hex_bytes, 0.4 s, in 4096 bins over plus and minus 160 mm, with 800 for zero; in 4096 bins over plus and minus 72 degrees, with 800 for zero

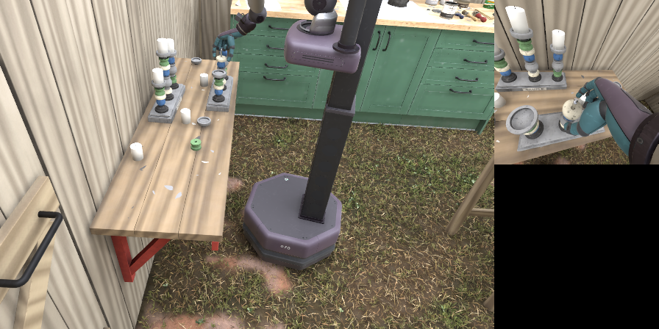R -75 633 1503, -21 91 -35, -85 0 52, 42, tips 15 8 124, 15 85 126, 6 44 72, -10 41 63, -22 40 57. Base. Camera 1625, 4 64 77, 100 -6 0

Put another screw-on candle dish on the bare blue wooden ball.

93F7C167D8377C476B7918027A47FF80085980180080080080180382680D7FB814800800800
